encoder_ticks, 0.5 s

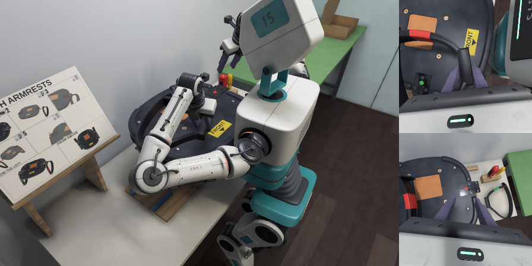R joints 152 36 -96 118 122 -102 102, 337 -164 475, 41 -19 -89, -41 -91 0, 60. L joints 113 60 -68 134 129 -89 7, 268 136 385, 7 -36 -93, -97 -24 2, 36. Torso joints 330. Base. Camera -170 805 1057, 42 -62 -66, -84 -54 -3
3773,2459,959,3390,3433,891,3213,60,3338,2736,1278,3568,3513,1037,2125,36,330,0,0,2048

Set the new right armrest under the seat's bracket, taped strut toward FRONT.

3773,2458,960,3390,3434,892,3214,60,3341,2467,1239,3467,3460,1088,2074,26,331,0,0,2048
